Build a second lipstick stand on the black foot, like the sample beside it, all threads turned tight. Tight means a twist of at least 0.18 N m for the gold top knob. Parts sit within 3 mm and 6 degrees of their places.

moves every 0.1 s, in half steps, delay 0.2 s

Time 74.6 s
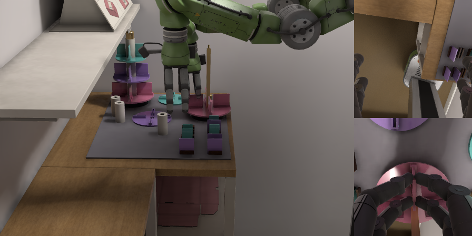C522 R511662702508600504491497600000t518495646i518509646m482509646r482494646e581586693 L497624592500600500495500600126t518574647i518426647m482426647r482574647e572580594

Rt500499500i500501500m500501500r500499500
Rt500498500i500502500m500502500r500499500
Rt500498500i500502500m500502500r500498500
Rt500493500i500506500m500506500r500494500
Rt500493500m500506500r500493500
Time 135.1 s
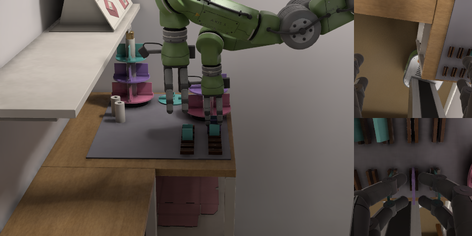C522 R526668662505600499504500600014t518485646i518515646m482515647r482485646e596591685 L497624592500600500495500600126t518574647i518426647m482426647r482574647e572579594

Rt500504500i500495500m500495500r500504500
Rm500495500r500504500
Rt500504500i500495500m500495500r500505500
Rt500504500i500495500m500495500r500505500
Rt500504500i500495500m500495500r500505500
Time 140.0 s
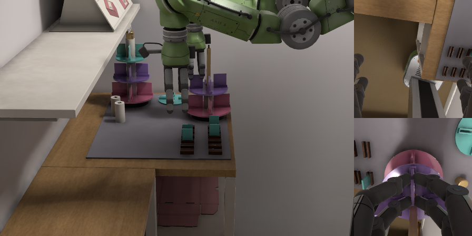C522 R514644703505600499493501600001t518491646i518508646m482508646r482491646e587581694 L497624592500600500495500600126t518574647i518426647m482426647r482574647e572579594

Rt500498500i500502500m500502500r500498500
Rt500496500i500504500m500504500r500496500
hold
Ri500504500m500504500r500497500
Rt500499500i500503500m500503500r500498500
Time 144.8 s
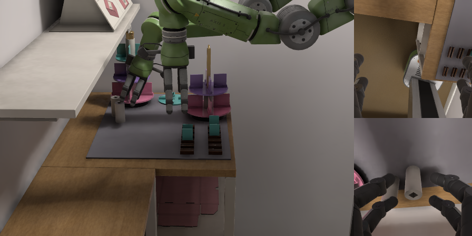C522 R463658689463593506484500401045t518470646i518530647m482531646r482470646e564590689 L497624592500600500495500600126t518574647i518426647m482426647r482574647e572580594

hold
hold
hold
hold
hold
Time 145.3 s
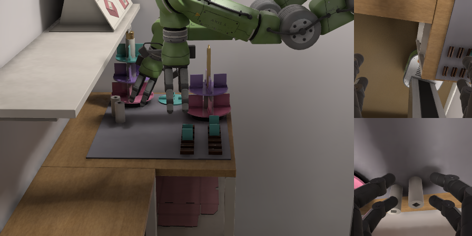C522 R467659689463593506484500401045t518470646i518530647m482531646r482470646e567592689 L497624592500600500495500600126t518574647i518426647m482426647r482574647e572580594

hold
R504498500
hold
hold
hold
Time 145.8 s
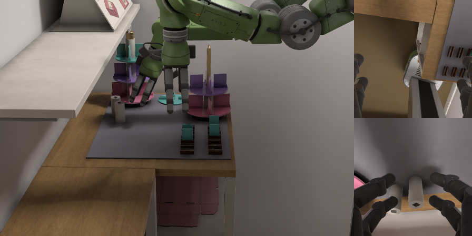C522 R468659689463593506484500401045t518470646i518530647m482531646r482470646e567592689 L497624592500600500495500600126t518574647i518426647m482426647r482574647e572580594

R503498501 B500501501
B500506503
B498516508
B496528514
B495538520
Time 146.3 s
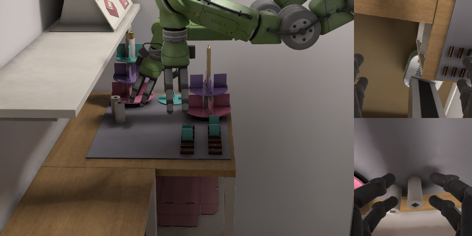C522 R467659688463593505484500401045t518470646i518530647m482531646r482470646e567592685 L497624590500600500494500600126t518574647i518426647m482426647r482574647e572580591

B494547524
B492553527
B491557529
B491558530
B492556529
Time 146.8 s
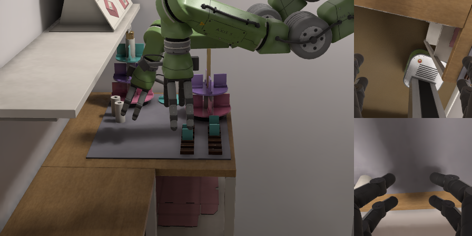C522 R462659656463593503491500400045t518470646i518530647m482531646r482470646e562592663 L499624561500600500487500599126t518574647i518426647m482426647r482574647e573580569

B493552527
B494545524
B494538520
B496527515
B498516509
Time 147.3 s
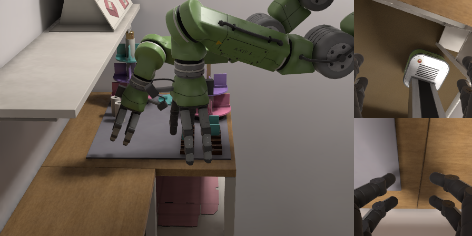C522 R458659611463593500501500400045t518470646i518530647m482531646r482470646e557592629 L505624520500600501477500597126t518574647i518426647m482426647r482574647e578580537

hold
hold
hold
hold
hold
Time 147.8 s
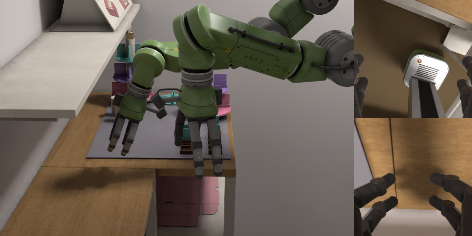C522 R458659600463593498504500400045t518470646i518530647m482531646r482470646e556592619 L507624510500600500474500597126t518574647i518426647m482426647r482574647e580580528

hold
hold
hold
hold
hold
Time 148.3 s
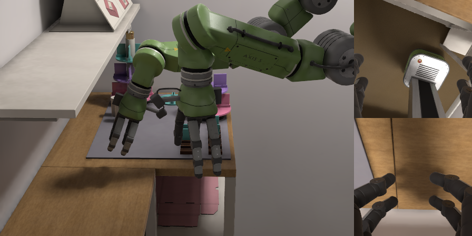C522 R458659599463593498504500400045t518470646i518530647m482531646r482470646e556592619 L507624509500600500474500597126t518574647i518426647m482426647r482574647e580580528

R504498522501506502500
R505498542499514504500
R504500569500522506500
R504500592500530508500
R504500615503536510500
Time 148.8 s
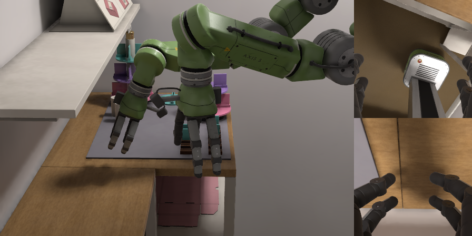C522 R458659605461592501498500400045t518470646i518530647m482531646r482470646e559594622 L507624510500600500474500597126t518574647i518426647m482426647r482574647e580580528

R505502629503540510500
R506504633503542510500
R508506632505542511500
R508508630507542511500
R506506631507542511500
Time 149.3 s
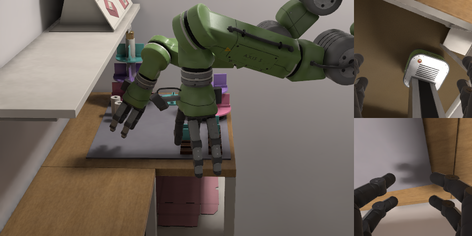C522 R459660637456589516465499407045t518470646i518530647m482531646r482470646e564597630 L507624510500600500474500597126t518574647i518426647m482426647r482574647e580580528

R499502631506544509500
R494500628506546509500
R482496621508544506500
R475494608505542503500
R471498580502534501500
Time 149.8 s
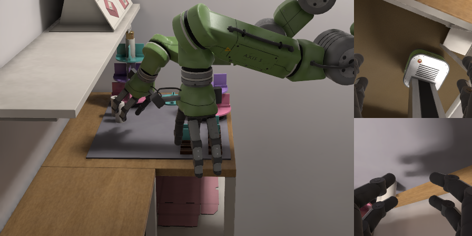C522 R459661668459584535434499425045t518470646i518530647m482531646r482470646e560596636 L507624510500600500474500597126t518574647i518426647m482426647r482574647e580580528

R476504552502524501500
R488504524502514499500
hold
R504496499500500500500
hold
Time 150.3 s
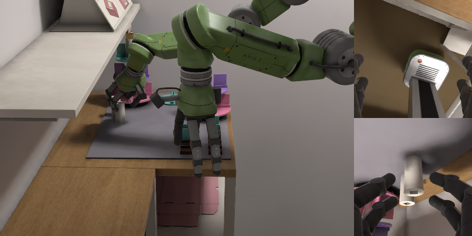C522 R453662688469583547416500445045t518470646i518530647m482531646r482470646e545586643 L507624510500600500474500597126t518574647i518426647m482426647r482574647e580580528

hold
hold
hold
R501498498
R501498498
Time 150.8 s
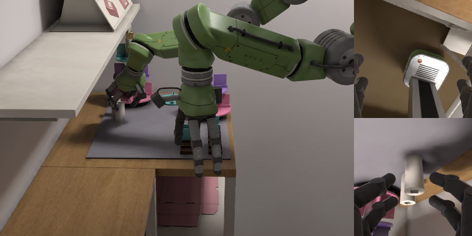C522 R453661688469583547417500445045t518470646i518530647m482531646r482470646e545586643 L507624510500600500474500597126t518574647i518426647m482426647r482574647e580580528

R501498498
hold
hold
hold
R504494501498496499500
R504492501495490495500
